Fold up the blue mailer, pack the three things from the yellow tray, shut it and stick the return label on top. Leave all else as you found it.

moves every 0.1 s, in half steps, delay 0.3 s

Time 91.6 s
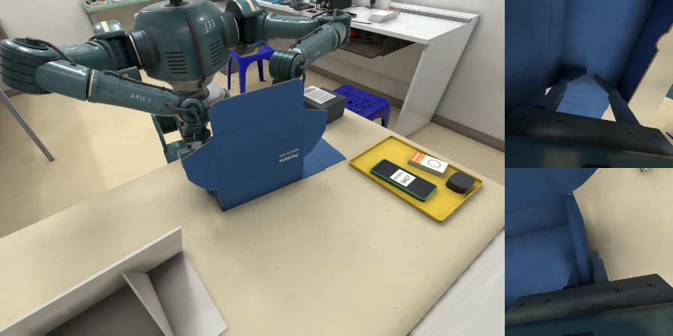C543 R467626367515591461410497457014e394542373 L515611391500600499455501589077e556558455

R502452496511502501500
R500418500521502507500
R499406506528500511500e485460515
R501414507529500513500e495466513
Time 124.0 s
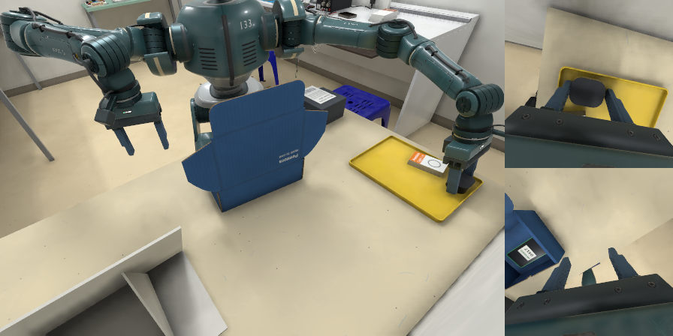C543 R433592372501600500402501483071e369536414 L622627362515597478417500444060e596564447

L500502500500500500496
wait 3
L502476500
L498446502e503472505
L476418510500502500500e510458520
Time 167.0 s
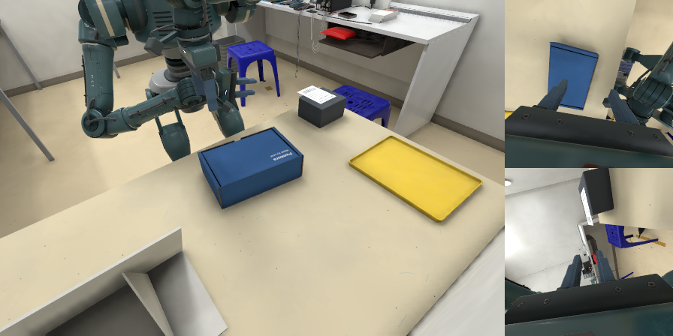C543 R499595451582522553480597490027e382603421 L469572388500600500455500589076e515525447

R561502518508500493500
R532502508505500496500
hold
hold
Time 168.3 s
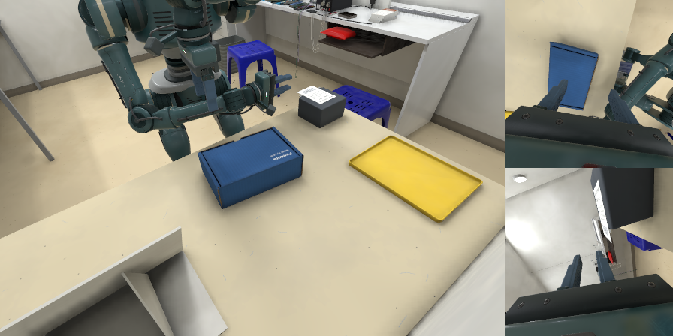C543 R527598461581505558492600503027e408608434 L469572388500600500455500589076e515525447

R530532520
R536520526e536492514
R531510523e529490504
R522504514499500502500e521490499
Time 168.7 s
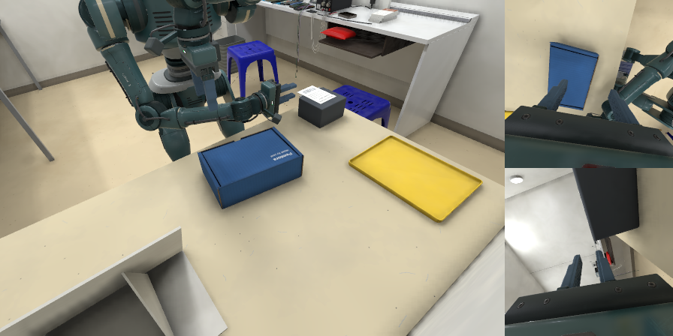C543 R531607463581505558492600503027e412609439 L469572388500600500455500589076e515525447

R512500508e513494497
hold
hold
R500500500500500500473
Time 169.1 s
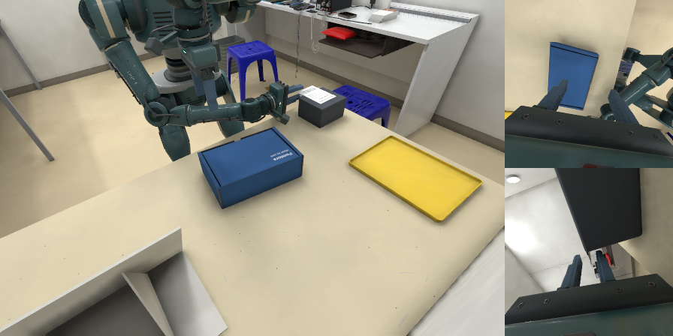C543 R538610468581505558492600503027e418607441 L469572388500600500455500589076e515525447

hold
hold
hold
hold
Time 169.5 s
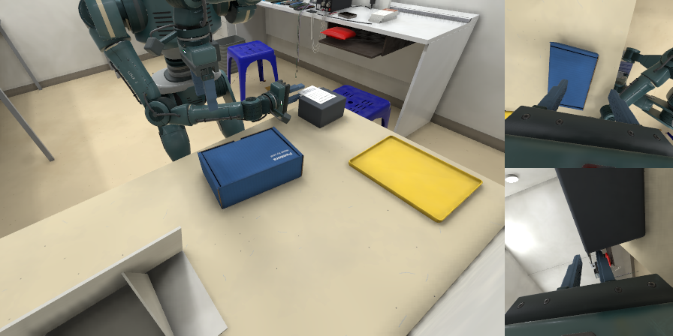C543 R539609468581505558491600503026e419607441 L469572388500600500455500589076e515525447

hold
hold
hold
R493482510 L518510496496496507494
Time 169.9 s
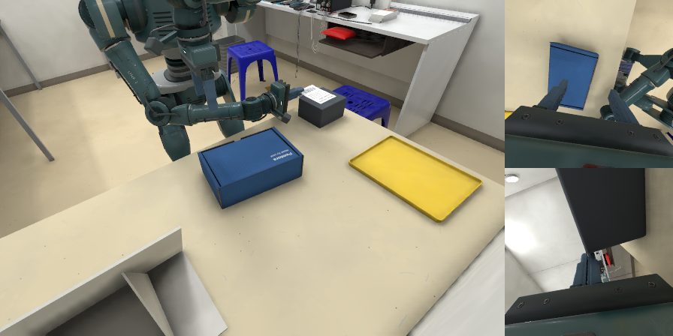C543 R539609468581505558492600503000e419607441 L469572388500600500455500589076e515525447

R485460517 L540524489490490515500
R472436519 L560536484485484524494e579532534
R460420511503500499500 L576542479482480531500e592544548
R439430491504502500500 L584546476478478534494e592554557
R420452472505504503500e464502474 L586548477476478533500e583558561
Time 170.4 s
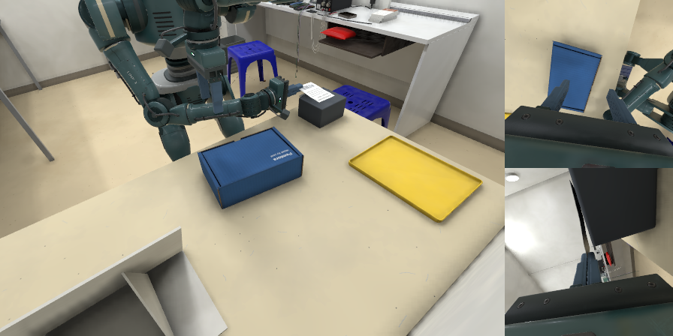C543 R537605470581506558491600503000e417607439 L473574387494600497452500588070e521528449

R413462459508504502500e417502460 L584546476475480530494
R411466454508504502500 L583542478475480527500
R417472443508504502500 L569534479477482522494
R423478435508504502500 L550524485485488517500
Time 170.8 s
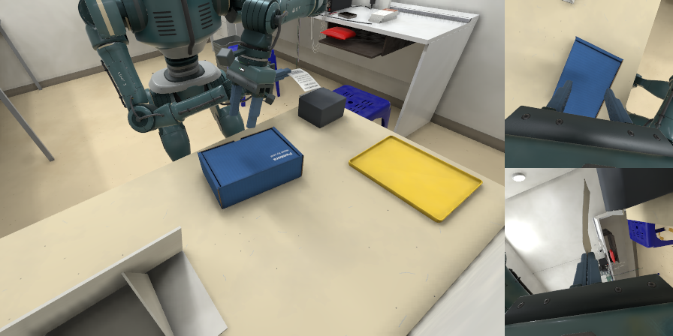C543 R525591468582506557490599505000e406607431 L491584382473594478438500579060e540538461

R430484426508504502500 L526512493491494509494
R437490418507504504500
R441494413507504504500 L500500500500500500494
R442494412506504501500
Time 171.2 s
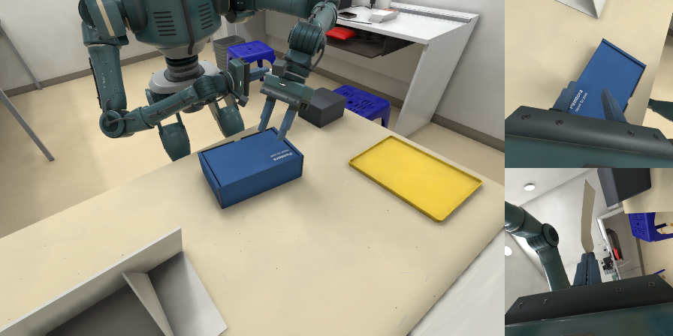C543 R506585456584504554489599511000e387605423 L506592378461583460429500570048e550549472

R444494412506506501500 L500500500501500498494
R444496412508506502500
R448498408508504502500 L498500499500500500494
R457504406507504504500
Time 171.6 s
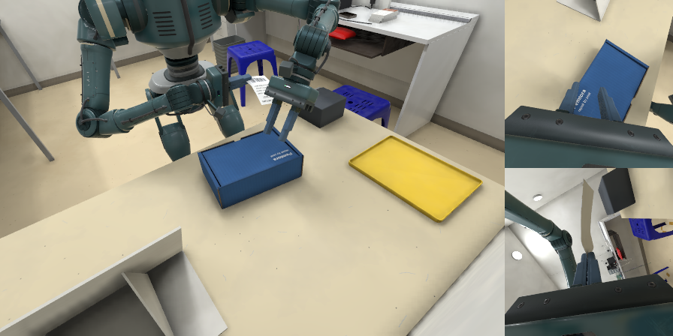C543 R492583438586503551487598516000e373602420 L507592378460582459428500570036e550550473

R470512401505506503500 L500500500500500500494
R482516400506506501500
R489522400508504502500 L500500500500500500494
R492524402505504503500
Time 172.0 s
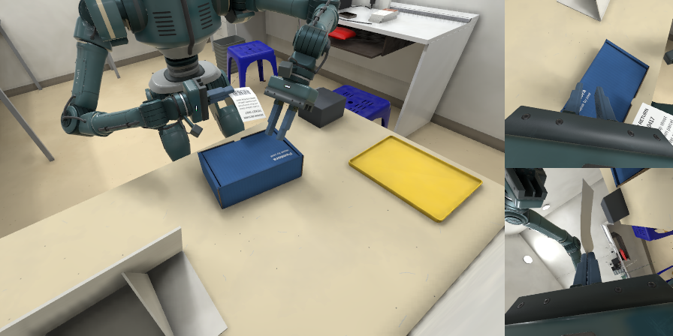C543 R481582418588502548486596522000e364598420 L507592377461582459428501570024e550550472

R495520419504504502500 L500500500500500500497
R498512443504504502500
R499506470 L500500500500500500497
hold
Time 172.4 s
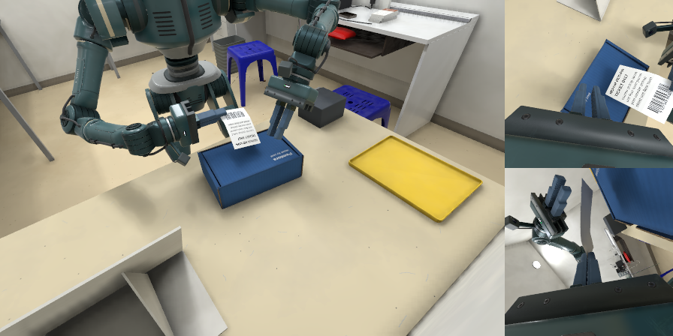C543 R477587396589501545486595527000e368597416 L507592378461582459428501570012e550550472

hold
hold
R500502500
hold
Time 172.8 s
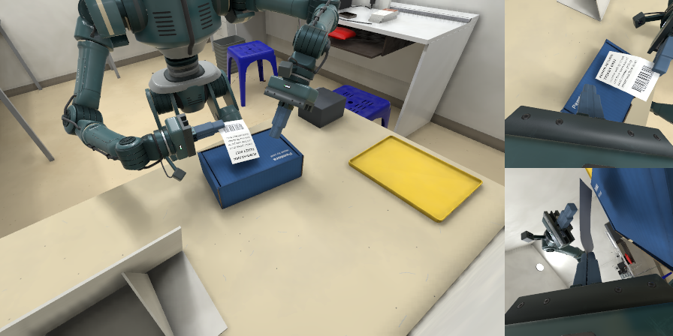C543 R477588388590500544485595529000e371596414 L507592377461582459428501570000e550550472

hold
L497500501
hold
hold
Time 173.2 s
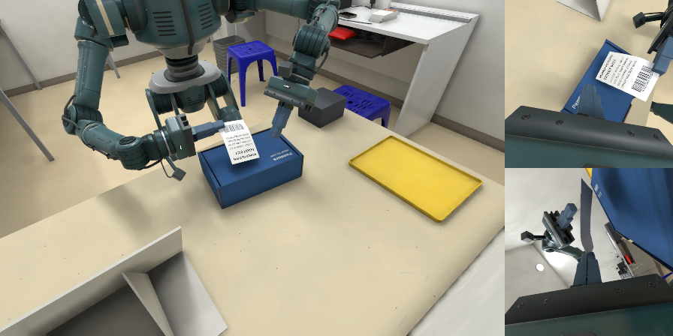C543 R477588388590500544485595529000e371596414 L507592377461582459428501570000e550550472

hold
R509500505498512504500e483498502
R520502508496524507500 L498502499
R521502511495528509500 L481510493
R519502507496526507500 L464520486
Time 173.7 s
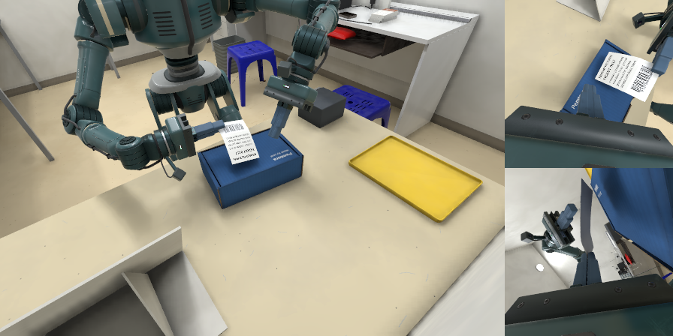C543 R477588388590500544485595529000e371596414 L507592378461582459428501570000e550550472

R512506504498516504500 L455526483
R504512502 L457526482
R499520502 L459528483e477506475
R499528502 L459530483e478504477
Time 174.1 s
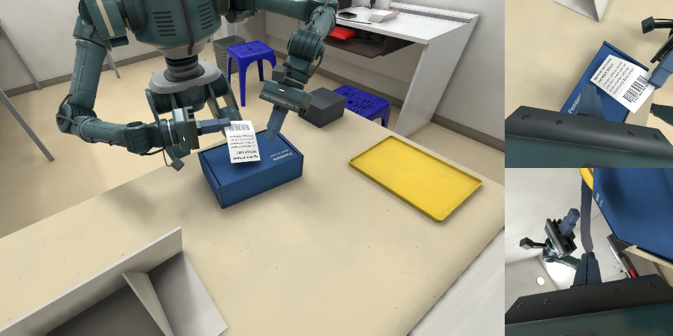C543 R481589390596507526485595529000e365596416 L503594376461582459428501570000e548551470

R498530504 L458532485
R498530504 L464530486
R499528502 L478518491
R498534504
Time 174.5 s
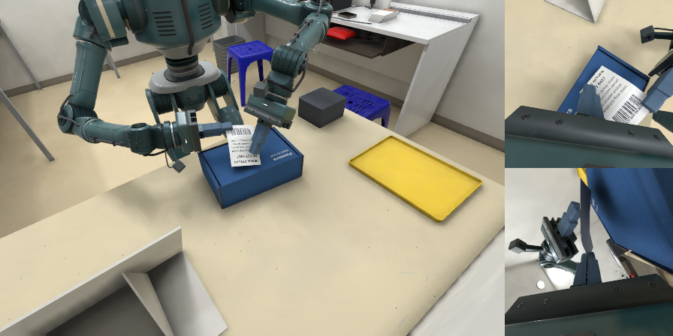C543 R481593391597507524486595529000e365597418 L493601372461582459428501570000e543553465

R498540504
R496542503 L501504498
R496540503 L501512498
L502520496502500501500
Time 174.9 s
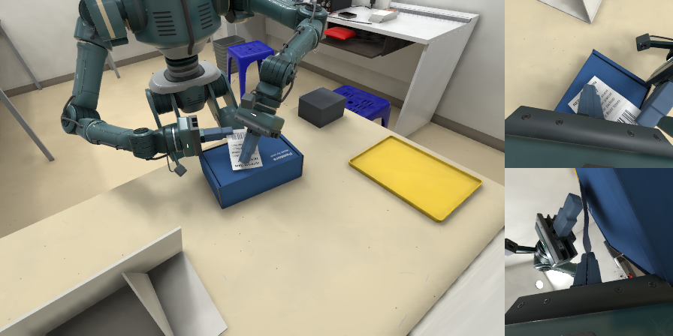C543 R481596391597508524486595528000e365599419 L488605371461582458428501570000e540555462

L502524496
L499524497
R495534502 L500522496
L500522496
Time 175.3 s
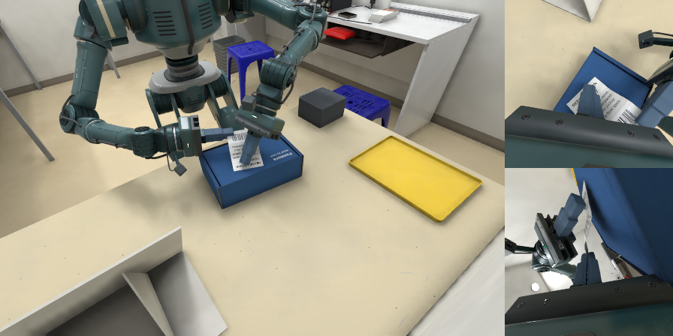C543 R482597391597511523483595526000e365598418 L488606371460582459428501570000e540556462

hold
hold
R494530503508498488514
R492528503
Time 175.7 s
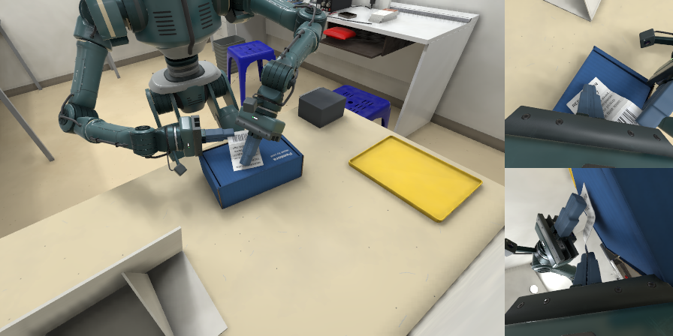C543 R482598391597513523481595526000e365597418 L488607371460581458428500570000e540557462

R484528501
R472528497
R453528491
R436526485509502496522 L504514497
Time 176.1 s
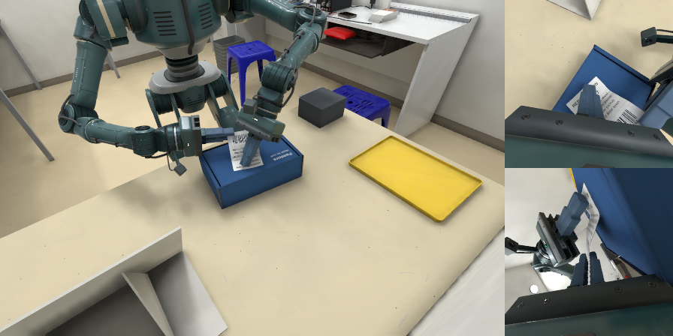C543 R482597391597512523482595526011e365597418 L488608371460582459428500570000e540557462

R433512481 L506500497
R443490480e459486510 L505486498502498496528
R459464483 L496476512501500498500
R472442490 L485476533
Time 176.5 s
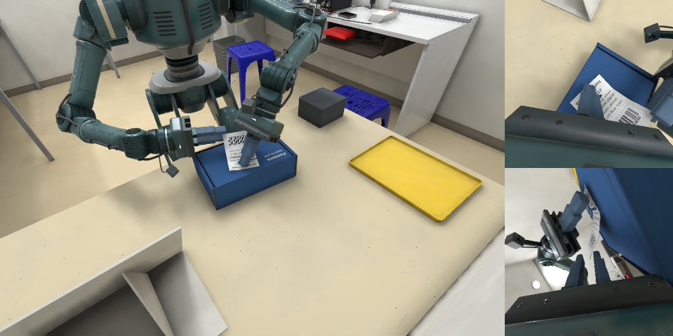C543 R475596390597510524484595526023e361597420 L488608371459581458429500570000e539557462

R480436494 L479488550
R485440494 L472500555
R491462495 L479512541
L490520520e507500508
